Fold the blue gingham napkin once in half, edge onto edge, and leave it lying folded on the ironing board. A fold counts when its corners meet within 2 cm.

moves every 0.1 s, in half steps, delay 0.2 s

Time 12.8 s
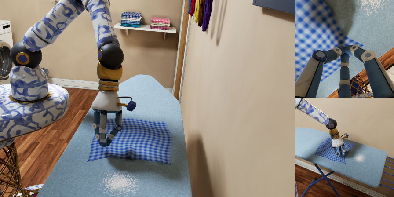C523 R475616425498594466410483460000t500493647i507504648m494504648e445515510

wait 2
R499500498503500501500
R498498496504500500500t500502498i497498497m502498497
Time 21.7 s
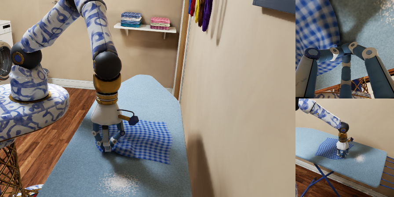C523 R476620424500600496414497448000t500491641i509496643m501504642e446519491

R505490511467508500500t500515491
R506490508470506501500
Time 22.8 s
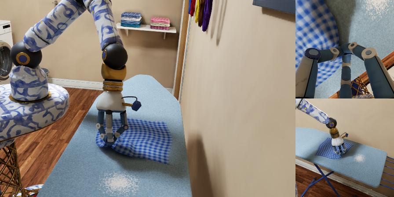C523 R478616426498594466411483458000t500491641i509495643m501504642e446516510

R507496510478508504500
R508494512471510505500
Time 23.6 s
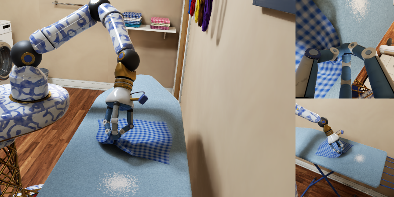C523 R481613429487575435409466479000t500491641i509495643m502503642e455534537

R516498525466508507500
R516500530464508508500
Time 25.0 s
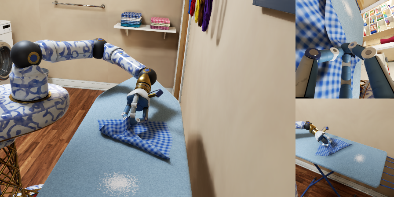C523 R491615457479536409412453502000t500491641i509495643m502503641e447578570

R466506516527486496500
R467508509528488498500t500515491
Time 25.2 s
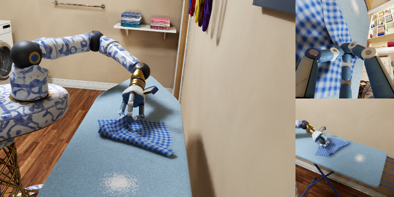C523 R488616461486545412411455491000t500491641i509495643m502503642e442570573

R469508506526490499500
R473508504523492498500
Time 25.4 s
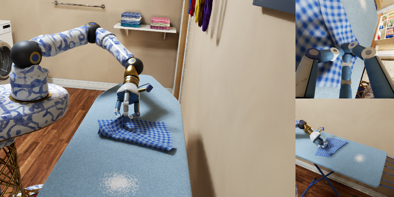C523 R485617464492554416411457482000t500492641i509495643m502503642e438560575

R477506502520494500500m521483477
R485504501513496500500
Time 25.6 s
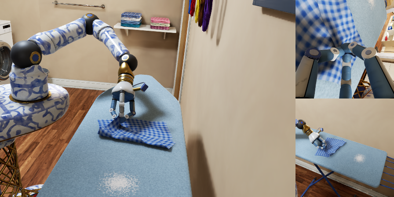C523 R482618464495562422412460474000t500492641i509495643m502503642e437551573

R491502500509498500500i467491474
R496502500
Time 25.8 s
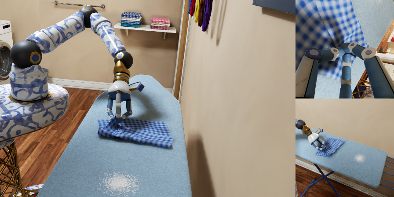C523 R479619465498568426413463469000t500492641i509495643m503504642e435543570

R497502499502500499500
R500500500
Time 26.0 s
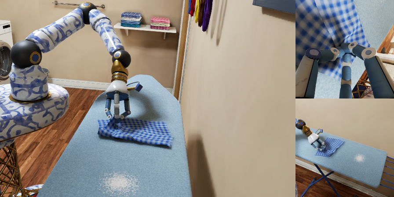C523 R478619465498570429413464467000t500492641i509495643m503504642e435540568

hold
hold
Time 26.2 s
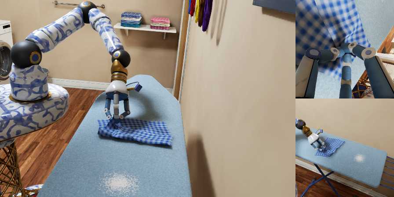C523 R478619465499571429413465466000t500492641i509495643m503504642e435539568

R500500500502500499500
R500500500504500500500i468490475m521484478
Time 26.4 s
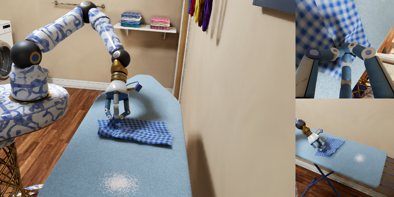C523 R478619465499571429413465466000t500492641i509495643m503504642e435539568

R500498500504500500500t500510495i474493483m514488486
R501498502506500499500t500499502i491502496m498498499
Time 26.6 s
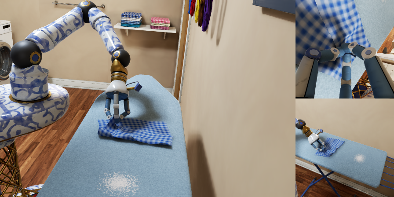C523 R478619465499571430413465466000t500492641i509495643m503504642e435539568

R499498503506500499500t500491505i506511502m484506504
R498498501504500500500t500492505i507512503m482504505
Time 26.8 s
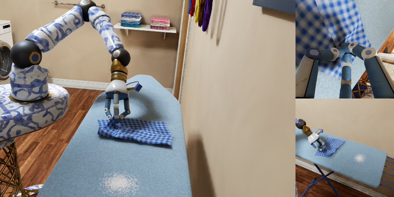C523 R478619465499573431413466465000t500492641i509495644m502504642e435537567

R500498500503500501500t500487504i511515502m478505504
R501498502503500501500t500496502i505508502m490502502
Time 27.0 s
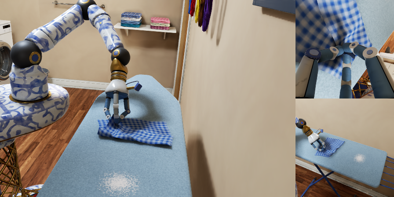C523 R478619466499574433413467465005t500487644i511500644m495507644e435535566

R499498503t500493500i506506500m493504500
R500496504503500501500t500498500i501502500m499502500
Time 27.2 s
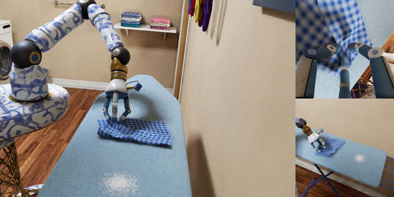C523 R478619466499575434413467464022t500481647i517508646m483509647e435535565

R500492509506500499500t500493500i506504500m495504500
R501486515511500499500t500498500i502501500m498501500
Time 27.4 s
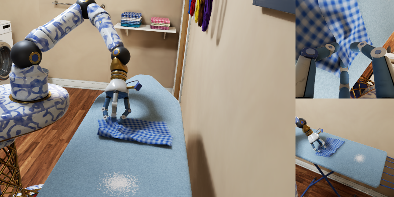C523 R478619466499575434413467464028t500479647i519511646m481511646e435534565

R500478520515500499500t500493500i506504500m494503500
R505472520517500499500t500498500i502501500m498501500
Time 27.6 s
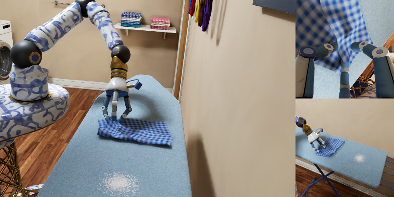C523 R478618467499577437413468463033t500475647i521512646m479512647e434532564

R512468512519500498500t500493500i506503500m494504500
R522464500518500496500t500498500i502501500m498501500
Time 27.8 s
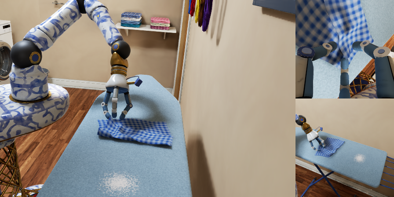C523 R478615470499581441412471461038t500473647i523513646m477513647e432528562

R530460488519502493500t500493500i506504500m494504500
R535458481519502493500t500498500i502501500m498501500
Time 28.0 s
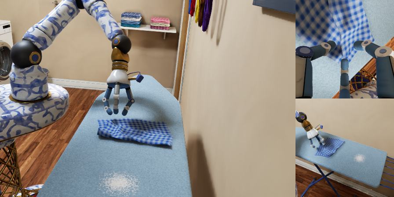C523 R480612471500585447412475459043t500470647i525515646m474515647e430523559

R539458475516502492500t500493500i506504500m494504500
R541458474516502492500t500499500i502501500m498501500
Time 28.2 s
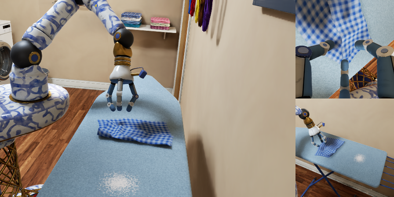C523 R483607470502588453411480458049t500467647i528516647m472516647e430519553

R539456475516502492500t500494500i506503500m494503500
R539456475516502492500t500498500i502501500m498501500
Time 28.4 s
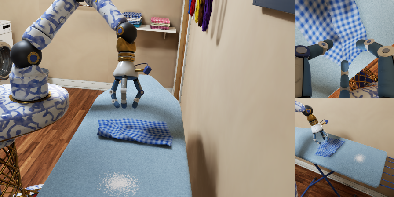C523 R488603467504591459410485458054t500465647i530517647m470517647e431515547

R540458477518502491500t500493500i506503500m494504500
R539458475518502491500t500498500i502501500m499501500
